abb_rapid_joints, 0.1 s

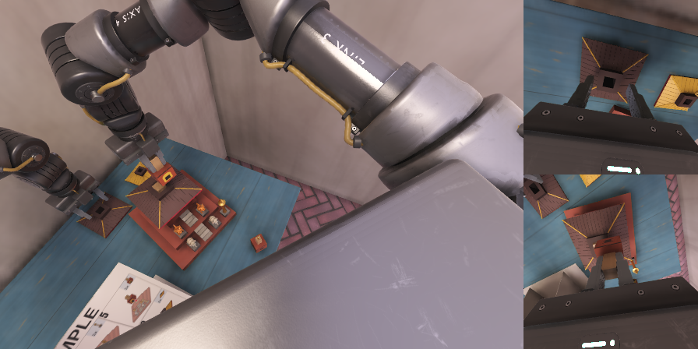R joints 107 -13 -120 76 -61 24 -23, 524 54 241, 0 0 -100, 40 -91 0, 20. L joints 83 23 -120 62 -58 8 -10, 608 293 58, 0 0 -100, 60 -80 0, 58. Torso joints 836. Base. Camera 112 -32 717, 47 -24 -85, -46 -89 0
T_ROB_R: MoveAbsJ [106.9,-12.8,-119.7,76.3,-60.7,23.7,-23.0], vmax, fine, tool0;
T_ROB_R: g_MoveTo 19.5;
T_ROB_L: MoveAbsJ [82.7,23.0,-119.5,62.0,-58.1,8.5,-9.8], vmax, fine, tool0;
T_ROB_L: g_MoveTo 57.7;
Set_torso [836.1];
Set_base [0.0,0.0,0.0];

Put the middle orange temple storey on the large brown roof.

T_ROB_R: MoveAbsJ [106.2,-15.4,-119.2,74.6,-61.1,23.7,-21.8], vmax, fine, tool0;
T_ROB_R: g_MoveTo 9.7;
T_ROB_L: MoveAbsJ [82.7,22.9,-119.6,61.9,-58.1,8.5,-9.8], vmax, fine, tool0;
Set_base [0.1,0.0,0.0];
